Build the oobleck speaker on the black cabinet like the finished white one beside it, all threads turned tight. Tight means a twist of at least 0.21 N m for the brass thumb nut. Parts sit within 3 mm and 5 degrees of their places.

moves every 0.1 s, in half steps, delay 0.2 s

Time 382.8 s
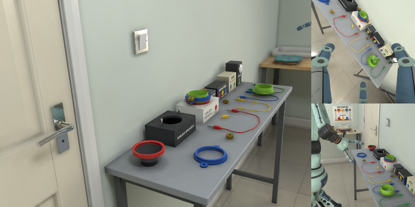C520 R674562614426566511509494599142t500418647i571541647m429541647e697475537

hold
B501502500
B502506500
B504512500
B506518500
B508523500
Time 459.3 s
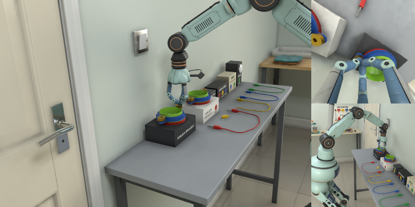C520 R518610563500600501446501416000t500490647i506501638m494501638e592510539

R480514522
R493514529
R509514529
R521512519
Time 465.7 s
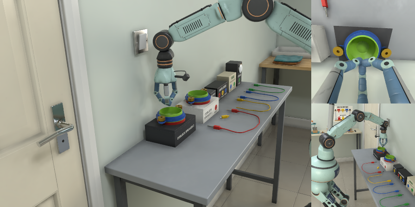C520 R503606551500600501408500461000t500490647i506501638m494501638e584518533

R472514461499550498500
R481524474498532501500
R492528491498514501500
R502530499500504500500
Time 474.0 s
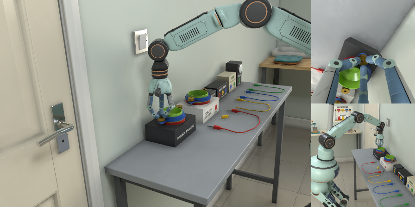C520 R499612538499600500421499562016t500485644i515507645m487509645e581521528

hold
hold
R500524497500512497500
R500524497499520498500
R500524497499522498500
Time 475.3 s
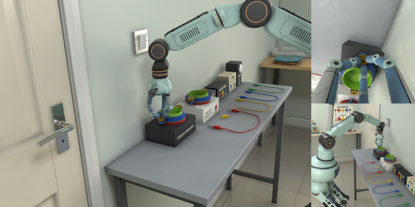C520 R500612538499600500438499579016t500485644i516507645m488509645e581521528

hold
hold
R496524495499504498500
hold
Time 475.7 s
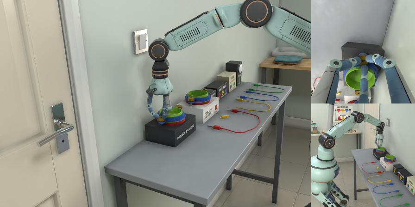C520 R500612538499600500445499584016t500485644i517506645m489510645e581521528

hold
hold
R499518496
R499512496t500517490i473488482m523484482
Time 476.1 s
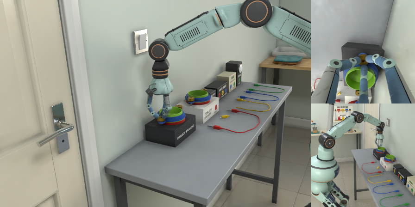C520 R500612538499600500446499584016t500485644i517506645m489510645e581521528

R499506496t500503498i489497495m506494495
R499500496499498498500t500493502i503505501m492501501
R499492496499484498500t500491502i505506501m490503501
R500486497500466500500t500490503i506507502m489503502
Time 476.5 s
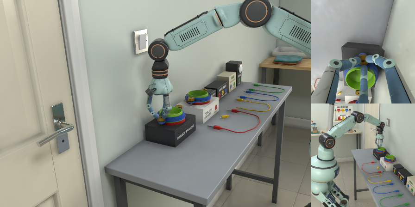C520 R500612538500600500445500584016t500485644i516507645m487510645e581521528

R500488500501440502500t500495501i504504501m494503501
R498496501500418500500t500499500i501501500m498501500
R498500501500406500500m501500500
R500502500500404500500i500499500
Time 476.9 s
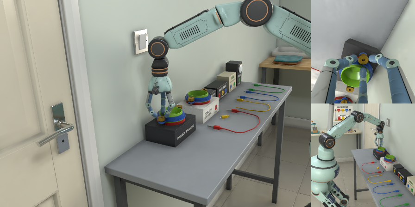C520 R500610538500600500415500553033t500475647i521513647m478512647e581520528

R500500500501412502500
R500502500501424502500
R500510500500452500500
R500518500500478500500
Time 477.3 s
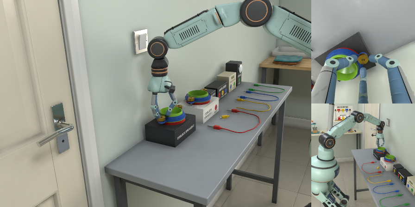C520 R499610538499600500400499490032t500476646i521512647m479512647e582520528

R500514500500492500500
hold
hold
Rt500504500i496498500m504497500
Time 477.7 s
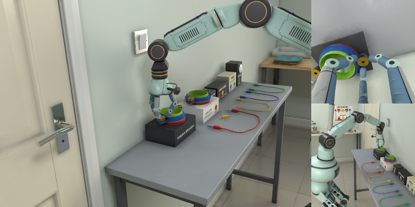C520 R500613538500600500402500480032t500476646i521512647m479512647e581521528

hold
Rt500504500i496498500m504497500
Rt500504500i496497500m505498500
Rt500504498i494496497m507497497
Rt500505498i493496496m508496496
Ri493496496m507496496
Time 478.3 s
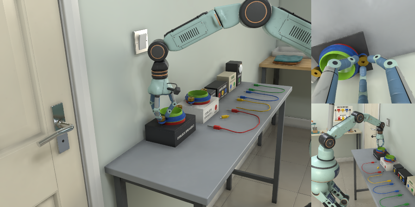C520 R499613538500600500402500480023t500480646i517510647m483510647e581521528

hold
Rt500503499m505497498
Rt500503499i494497498m506497498
Rt500504498i493496497m507496497
R502506499t500504498i492496496m508495496
R502514499t500504498i491495495m509495495
R502522499t500505498i490495495m510494495
R502524499500510497500i489494495m511494495
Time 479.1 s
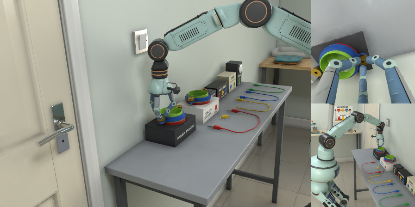C520 R499612538499600500402499480016t500485644i515508645m486508645e581521528

R500524500500520497500t500506498i488494494m512493494
R502524499499524498500t500507497i486493493m513492493
R502524499499524498500t500508496i484493492m513492492
R500524497500524497500t500509496i483493492m513490492
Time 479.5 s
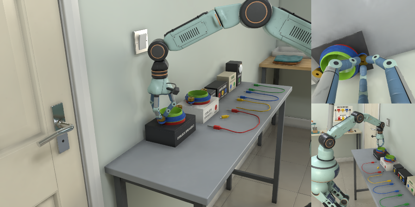C520 R499612538499600500401499489016t500485644i516507645m487509645e581521528

R500524497500524497500t500510496i481493491m514489491
R502524496499526498500t500511495i480493490m515488490
R502524496499524498500i479493489
R502524496500516497500t500512494i477493489m516486489
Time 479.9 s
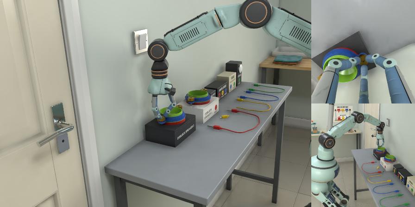C520 R499612538499600500400499506017t500485644i518505645m489511645e581521528

Rt500513494i476493488m516485488
Rt500514493i475492487m517484487
Ri474492486m518484486
Rt500515492i473491485m519483485
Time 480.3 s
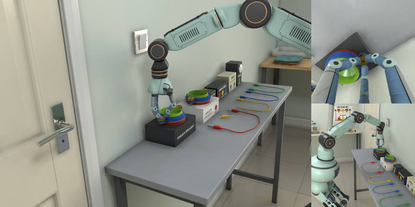C520 R499612538499600500401499515017t500485644i518504645m489512645e581521528

R500524497502510499500
R500524497502520499500t500517491i472490484m521482484
R502524496499524498500i471490483m521482483
R502524496499524498500t500518490i470490482m522481482
R499524496500516497500t500519490i468490481m522480481
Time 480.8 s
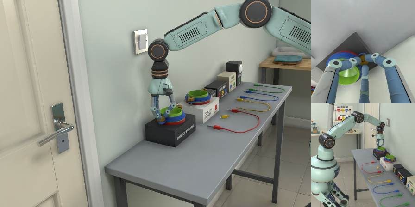C520 R499612538499600500403499523017t500485644i519503645m490512644e581521528

Rt500519489i467490480m522479480
Rt500520488i466490478m523478479
hold
R500522494t500521488i466488478m524479479
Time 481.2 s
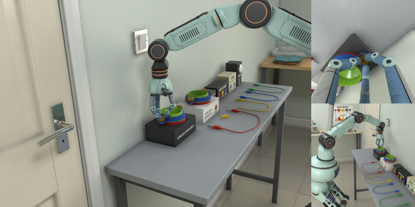C520 R499612539499600500405500531017t500485644i519502645m492513644e581521528

R500518494t500514493i473492485m517483486
R500512494t500501499i488500496m502492497
R500506494t500492502i501507501m490499501
R502498496t500490503i503509502m488500502
R504484502500496500500t500489504i505511503m487499503
R506472510500486500500t500494502i503507502
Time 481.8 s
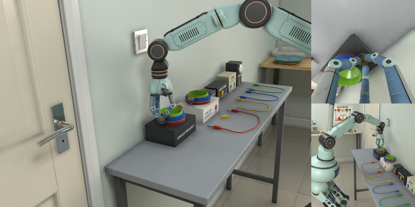C520 R499612538500600500405500531019t500483644i517504644m488512644e581521528

R517478530500458500500t500499500i501503500m497500500
R529492546501430502500m501500500
R536500558501414502500i500499500
R539500561500406500500t500501500
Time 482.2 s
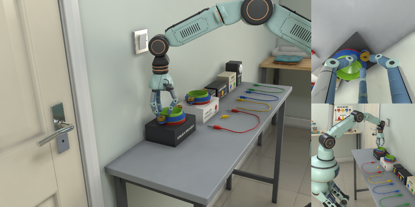C520 R502608542500600500400500509034t500475647i521513647m478512647e584517531

R539500561500404500500
R539500561502406499500
R539500561503406500500
R538502557500410500500
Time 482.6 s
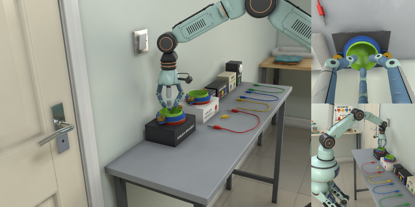C520 R511608556500600500418499443032t500476647i521512647m479512647e590512537

R529506543500432500500
R516514528500458500500
R508512512502478499500
hold
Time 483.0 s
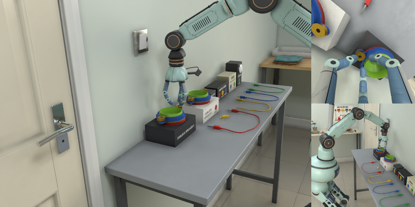C520 R518609566500600499462499407032t500476647i521512647m479512647e593510541

hold
hold
hold
R499510498
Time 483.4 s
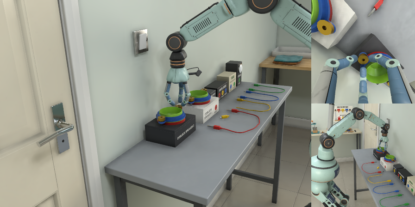C520 R519610567500600500468500405032t500476647i521512647m479512647e593511542

R499518498
R499514498
hold
hold
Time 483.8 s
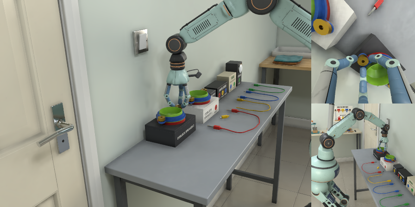C520 R518613567500600500468500405032t500476647i521512647m479512647e592512542

hold
Rt500505500i495498500m505497500
hold
Rt500505500i495497500
Rt500500499i495497500m505497500
Rt500507497i492495496m508495496
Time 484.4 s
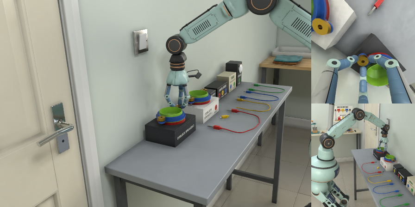C520 R518613567500600500468500405025t500479647i518511647m483510647e592512542

hold
hold
Ri494497497m506497497
Ri494497498m505497498
Rt500503499i494497497m506497497
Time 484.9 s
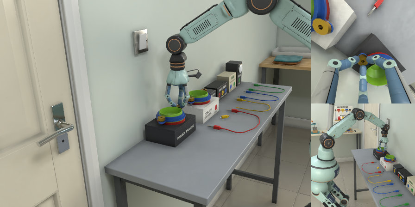C520 R518612567500600500468500405016t500484645i514508645m486508645e592511542

Rt500504499i493496497m507496497
R501506502i492496496m508496496
R501514502t500505498i491495495m509495495
R500524500500502500500t500506497i490494494m510494494
R500524500500510500500t500507497i488493494m511493494
R500524500499520498500i487493494m512493494
R500524500499524498500t500508497i486492493m513492493
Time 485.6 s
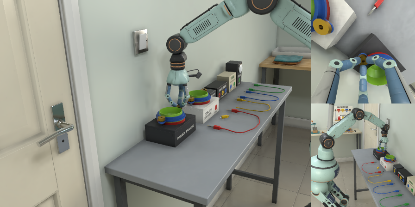C520 R518612567499600501467500406015t500485644i515508645m487508645e592511542

R500524500499526498500t500509496i485492492m514491492
R500524500499526498500t500510495i484491491m515491491
R500524500499524498500t500511495i483491491m516490490
R500524500499526498500i482490490m517490490
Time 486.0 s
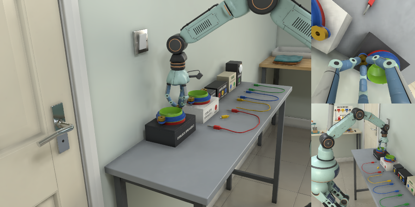C520 R518612567499600500451500413015t500485644i515508645m487508645e592511542

R500524500499526498500t500512494i481489489m518489489
R500524500499526498500t500513493i480489488m519489488
R500524500499526498500t500514493i479488487m520488487
R500524500499526498500
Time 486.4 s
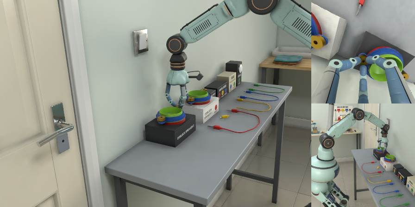C520 R518612567499600500436500423015t500485644i515508645m487508645e592512542

R500524500499526498500t500516492i477488486m522487486
R500524500499524498500i476487485m523486485
R500524500499526498500t500517491i475487484m523486484
R502524499499526498500t500518490i474486483m524485483
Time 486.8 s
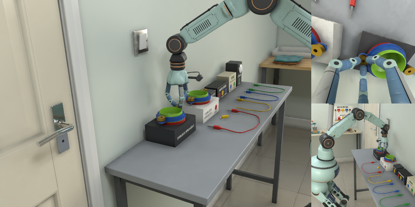C520 R518612567500600500423500436015t500485644i515508645m487508645e592512542

R502524499499524498500t500519490i473486482m525485482
R502524499499516498500t500520489i473485481m526484481
Ri472485480m527484480
Rt500521488i471484479m528483479
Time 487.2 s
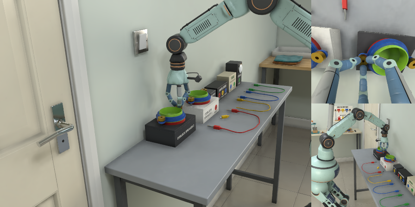C520 R518612567500600500414500449015t500485644i515508645m487508645e592512542

hold
Rt500522487i469483477m529483477
R502524499499510498500t500523486i469483476m530482476
R502524499499520498500t500524486i468482475m531482475
R502524499499522498500t500524485i467482474m531481474
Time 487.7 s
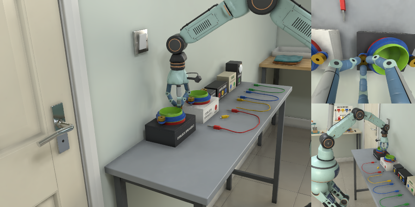C520 R518612567499600500412500452015t500485644i515508645m487508645e592512542

R502524499499520498500
R502524499499514498500
hold
hold
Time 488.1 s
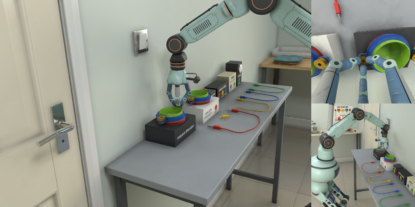C520 R518612567499600500407499464015t500485644i515508645m487508645e592512542

R502524499499512498500
R502524499499520498500
R502524499499524498500
R500524497499522498500
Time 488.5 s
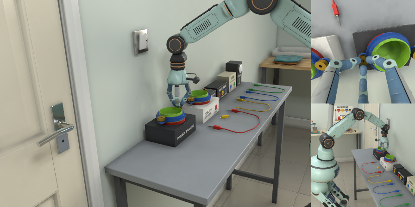C520 R518612567499600500405499470015t500485644i515508645m487508645e592511542

R500524497499514498500
hold
hold
R500524497499512498500
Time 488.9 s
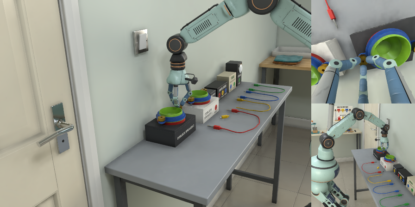C520 R518612567499600500402499479015t500485644i515508645m487508645e592511542

R500524497499520498500
R500524497499524498500
R500524497499522498500
R500524497499514498500
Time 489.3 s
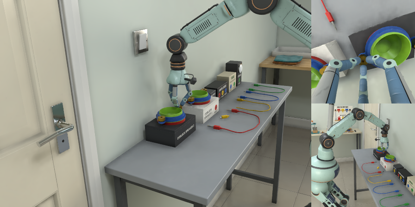C520 R518612568499600500401499489015t500485644i515507645m487508645e592511542

hold
hold
R500518497t500520488i471485479m526483479
R500512497t500496500i494498496m503497496
R500506497t500466504i524516503m472515503
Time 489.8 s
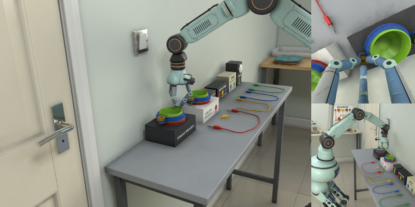C520 R518612568499600500400499494015t500485644i516507645m488508645e592512542

R502498496t500458503i536523502m462521502
R502478499t500456502i542527501m459523502
R502462493t500479498i545527498m477513499
R512446487498502507500t500493499i523514497
